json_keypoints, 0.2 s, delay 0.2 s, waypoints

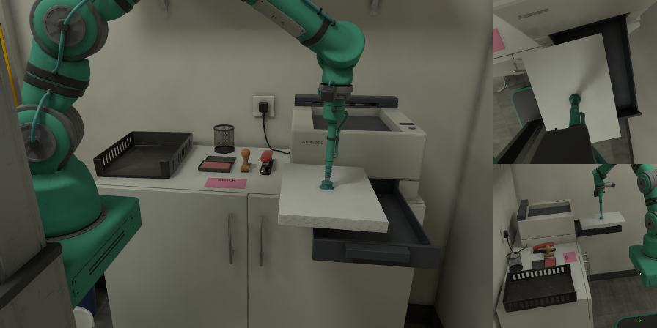R 266 -531 917, 0 1 -100, -7 -100 -1, 0. Camera -534 -460 1266, 93 14 -35, 14 -99 0
{"arm": {"points": [266.9, -532.3, 1037.4, 267.0, -520.5, 917.5, 265.6, -540.5, 917.2]}}

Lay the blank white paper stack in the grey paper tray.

{"arm": {"points": [287.2, -607.4, 1034.3, 287.9, -597.6, 914.3, 287.3, -617.6, 914.3]}}
